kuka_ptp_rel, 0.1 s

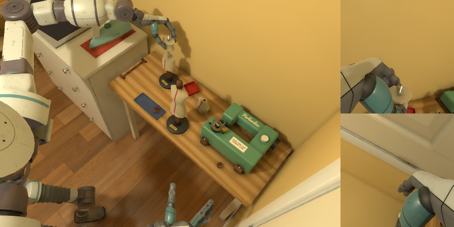R joints 26 17 -9 136 19 -31 95, 641 -82 1022, 50 86 12, 86 -50 1, 119, tips 21 -14 152, 30 130 154, 6 130 155. L joints 102 104 -74 103 -78 34 -134, 635 660 1059, 40 -54 -74, -80 -59 0, 38, tips 22 -27 153, 34 -86 155, 9 -86 154. Torso joints 394. Base. Camera 544 -291 1930, 6 52 -85, 99 -10 0

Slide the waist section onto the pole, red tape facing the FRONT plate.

R: PTP_REL {A1 0.05, A2 -0.03, A3 0.00, A4 0.05, A5 -0.03, A6 -0.08, A7 0.01}
L: PTP_REL {A1 0.85, A2 -0.26, A3 -2.88, A4 -0.06, A5 -0.30, A6 -1.96, A7 -0.48}
L: GRIP(23.3)
